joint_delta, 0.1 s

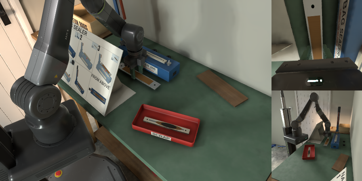R joints -25 47 96 0 37 -82, 501 138 29, 0 0 -100, 95 30 0, 43. Torso joints 482. Base. Camera 144 -604 736, 29 64 -71, 87 -48 -7

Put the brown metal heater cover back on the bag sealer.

R502466471500564498492 B500500500
